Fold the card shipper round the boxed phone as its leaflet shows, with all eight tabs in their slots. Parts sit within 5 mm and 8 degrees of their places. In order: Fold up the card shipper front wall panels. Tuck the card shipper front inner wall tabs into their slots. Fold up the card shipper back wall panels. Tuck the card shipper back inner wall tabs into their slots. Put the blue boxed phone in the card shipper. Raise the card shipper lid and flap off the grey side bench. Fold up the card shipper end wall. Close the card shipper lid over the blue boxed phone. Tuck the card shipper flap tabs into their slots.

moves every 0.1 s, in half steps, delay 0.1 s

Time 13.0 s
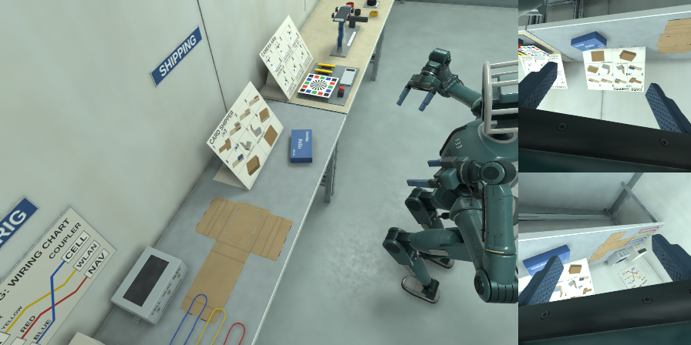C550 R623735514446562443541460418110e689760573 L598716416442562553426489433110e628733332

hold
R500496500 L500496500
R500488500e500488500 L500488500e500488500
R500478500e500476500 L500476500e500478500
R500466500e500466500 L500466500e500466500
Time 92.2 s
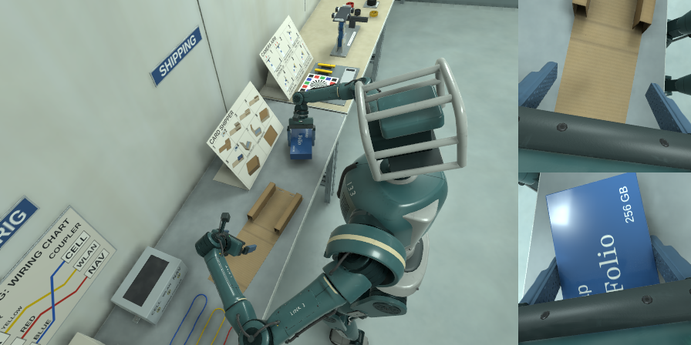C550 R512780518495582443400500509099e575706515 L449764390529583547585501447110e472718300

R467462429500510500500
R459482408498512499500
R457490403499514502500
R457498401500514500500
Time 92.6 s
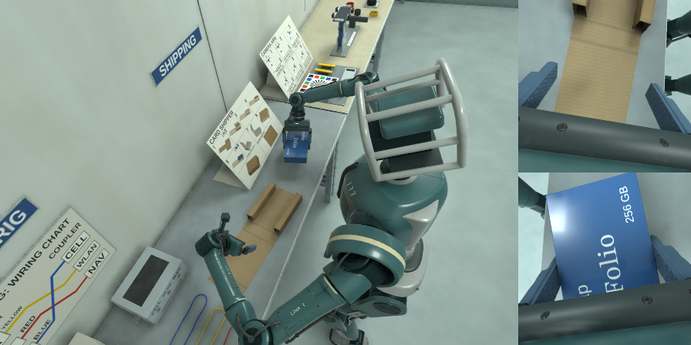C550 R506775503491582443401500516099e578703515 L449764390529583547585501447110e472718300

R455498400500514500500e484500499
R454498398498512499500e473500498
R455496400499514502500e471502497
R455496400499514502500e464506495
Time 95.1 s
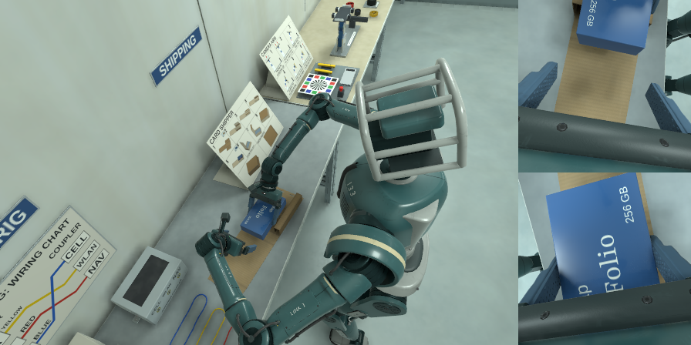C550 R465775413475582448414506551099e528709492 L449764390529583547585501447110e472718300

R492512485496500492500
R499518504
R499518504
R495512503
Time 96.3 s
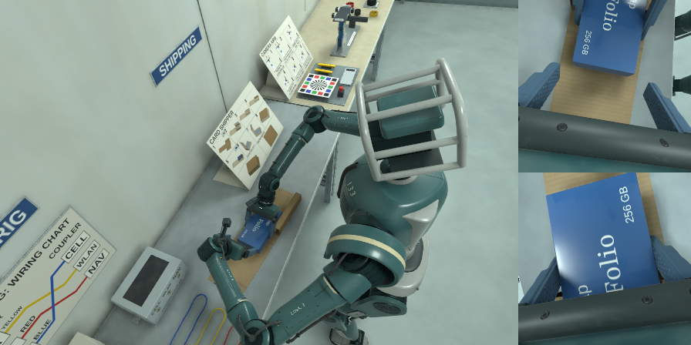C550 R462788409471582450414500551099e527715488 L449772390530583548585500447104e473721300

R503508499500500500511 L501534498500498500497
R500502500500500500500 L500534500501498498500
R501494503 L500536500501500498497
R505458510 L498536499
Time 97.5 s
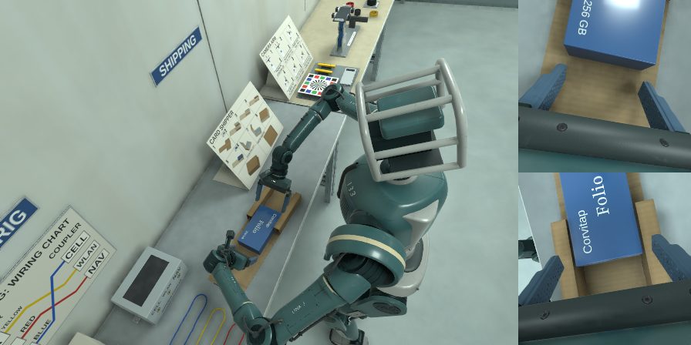C550 R477776434470582451414500551110e548705507 L449790389530582549585500447090e475728303

R554514590 L501500504
R537530562 L508502515
R519542527e515512500 L518506531
R504532508e493508496 L529506547
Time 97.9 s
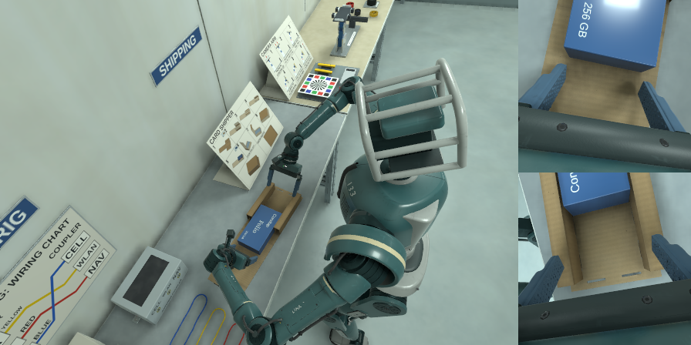C550 R488779452470582451414500551110e565705513 L450790390530582548585500448090e475728304

R499516502 L535504557
R499516502503500499500 L539502564
L538500566
L539500564501500498500
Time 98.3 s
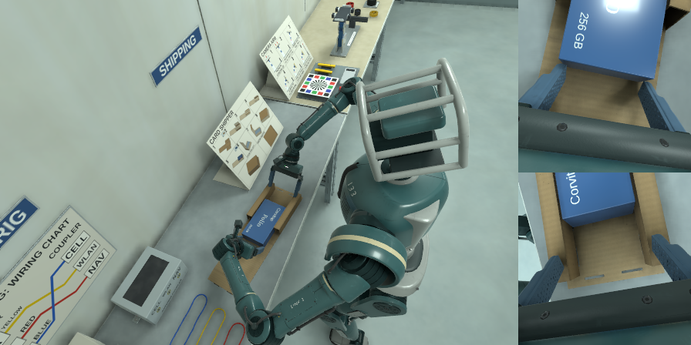C550 R488781452470581450414500551110e565706513 L458791403530582549585500448090e474731312

L535500561
L527500548
L519502533
L513502525
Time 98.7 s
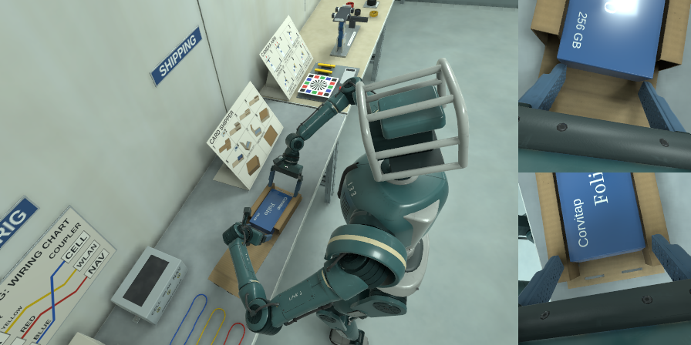C550 R488781452471581450414500551110e565706513 L464791413530582549585500447090e473733317

L512500523
L506500514
hold
hold
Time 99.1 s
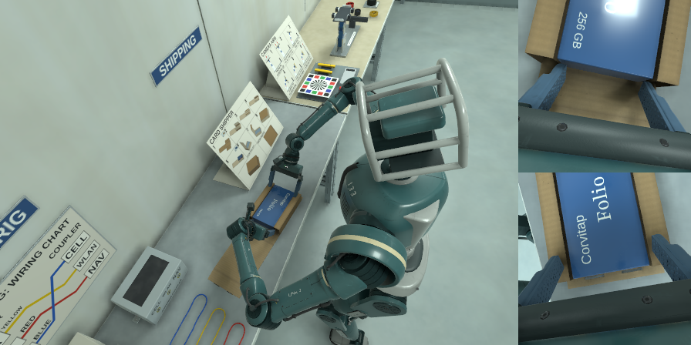C550 R488781452471581450414500551110e565706513 L466791417530582549585500448090e473734320

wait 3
L501500503
L503500505
L503502509
L505502512
L507500513
L507498513
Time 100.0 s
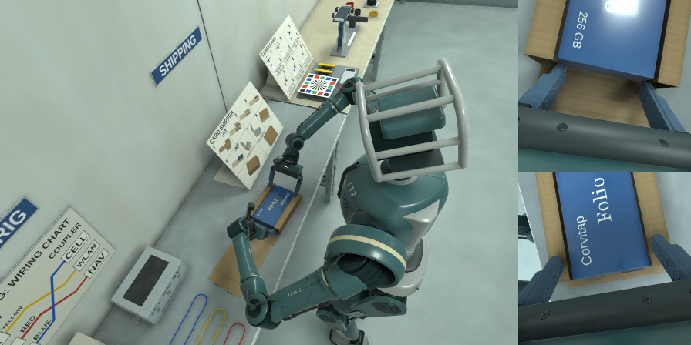C550 R488781452471581450414500551110e565706513 L466791417530582548585500448090e473734321

hold
hold
L478492468497502501500
L448486425492502506505
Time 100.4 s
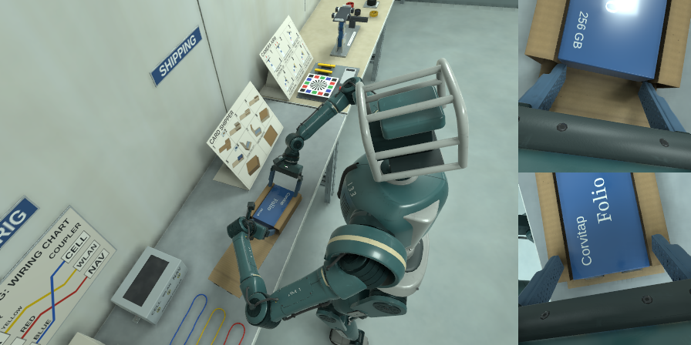C550 R488781453471582450414500551110e565706513 L466791417530583548585500448090e473734321

R499518502 L425490391481502513500
L425498385474504517508
L423502384471506520500
L423504382469504520505
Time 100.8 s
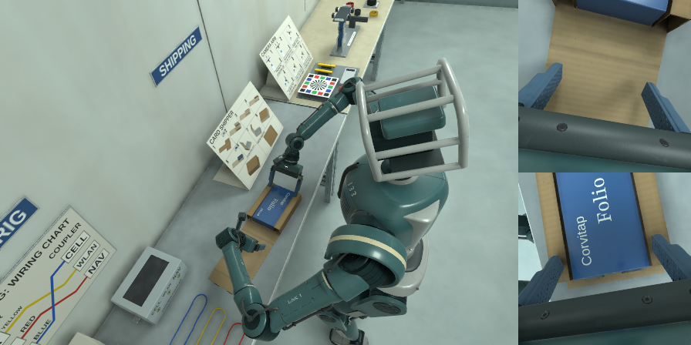C550 R488781453471581450414500551110e565706513 L454789399523590538584501446100e472727311

L422504380467504519500
L423502382466504521504
L423502382468504522500
L426504387471504520500
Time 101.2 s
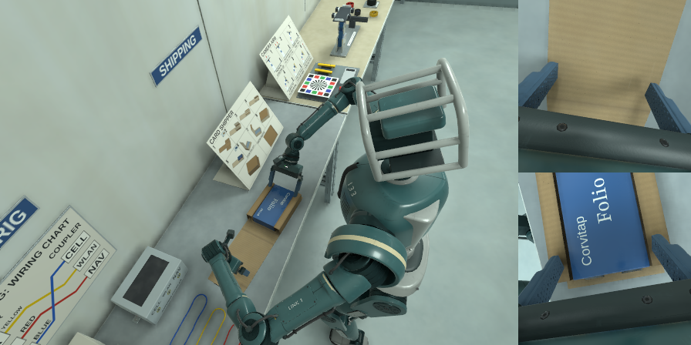C550 R488781453471581450414500551110e565706513 L438789374510598515582500443109e471720303

L442516411477504512500
L463528444486502504500
L480534475
L494530494
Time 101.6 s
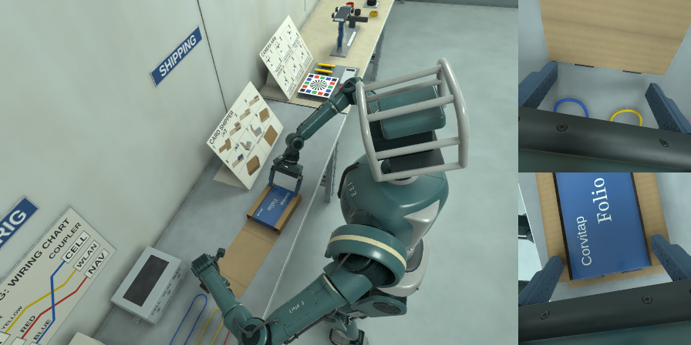C550 R488781453471581450414500551110e565706513 L426792355501600500581499441109e472717300

L499518502
L500514500498500499500
hold
hold
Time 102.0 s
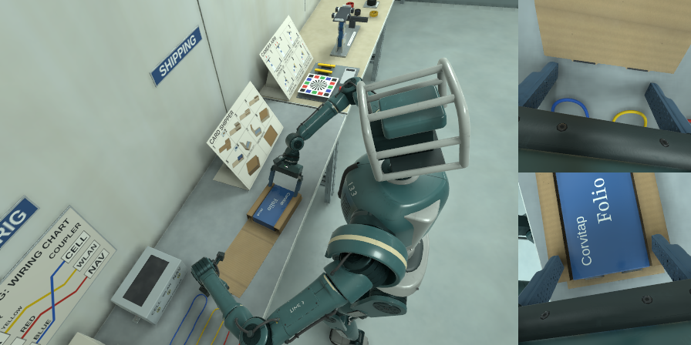C550 R488781453470581450414500551110e564706513 L425794354500600499581500441108e472718300

L507510511
L511506518
L513504519
L507504511
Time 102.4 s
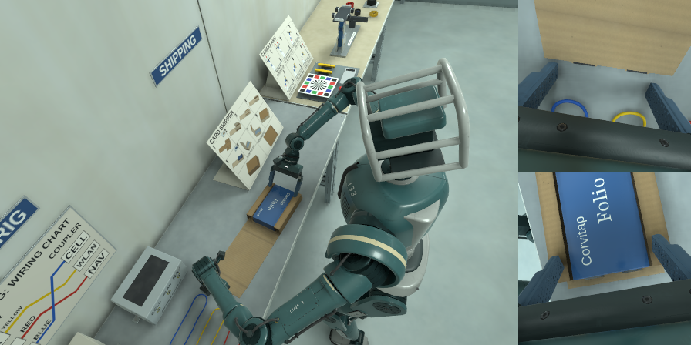C550 R488781453471581450414500551110e565706513 L426794355500600499581500441109e472718300

hold
hold
L504498508505502504500
L504492508512502510500
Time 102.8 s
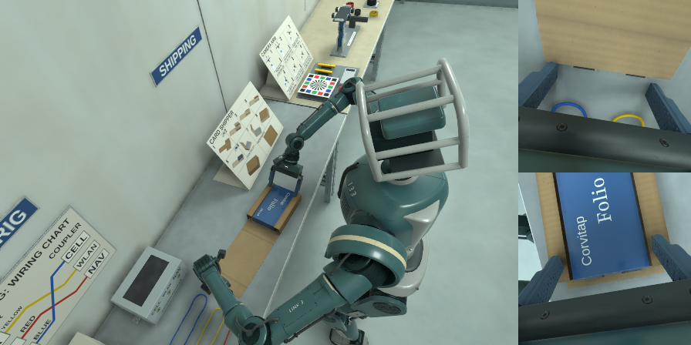C550 R488781453471581450414500551110e565706513 L426794355500600498581499442109e472718301

L502486507517504518500
L501482509520502523500
L505484512515496519500
L507488513510488509500
